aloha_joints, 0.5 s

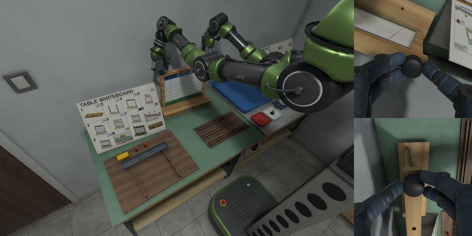R joints -18 50 66 -11 -82 -164, 742 -29 314, -9 -1 -100, -100 1 9, 21, tips 0 -20 146, 12 17 147, -12 19 147. L joints 1 62 42 -36 -107 -90, 765 283 314, 1 -8 -100, -19 98 -8, 21, tips 0 19 146, 12 -18 147, -12 -19 148. Torso joints 679. Base. Camera -37 666 874, 58 -36 -73, -52 -86 1
[0.015, 1.086, 0.730, -0.635, -1.871, -1.572, 0.16, 0.000, 0.019, 0.146, 0.012, -0.018, 0.147, -0.012, -0.019, 0.148, -0.309, 0.874, 1.153, -0.186, -1.440, -2.859, 0.16, 0.000, -0.020, 0.146, 0.012, 0.017, 0.147, -0.012, 0.019, 0.147, 0.679, 0.000, 0.000, 0.000]

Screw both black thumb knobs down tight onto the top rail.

[0.024, 0.935, 1.032, -0.502, -1.594, -2.258, 0.03, 0.000, 0.009, 0.142, 0.012, -0.011, 0.144, -0.012, -0.010, 0.144, -0.349, 0.953, 0.996, -0.544, -1.642, -2.154, 0.02, 0.000, -0.005, 0.141, 0.012, 0.008, 0.143, -0.012, 0.009, 0.144, 0.679, 0.000, 0.000, 0.000]
